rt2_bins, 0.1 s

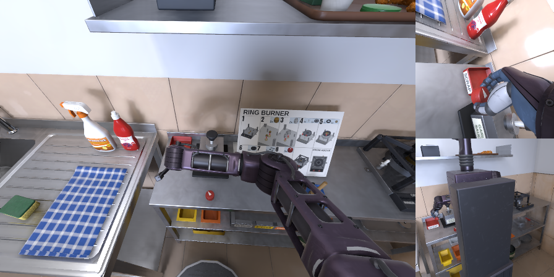R 491 136 135, 14 -20 -97, 83 56 0, 31, tips 13 17 104, 20 61 105, 5 61 105, -8 34 48, -18 35 43. Base. Camera 130 4 681, 67 4 -74, 5 -100 0

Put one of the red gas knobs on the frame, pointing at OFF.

0 126 114 136 127 128 114 204 128 128 128 128 128 128 128 128 128 128 128 128 128 128 128 128 128 128
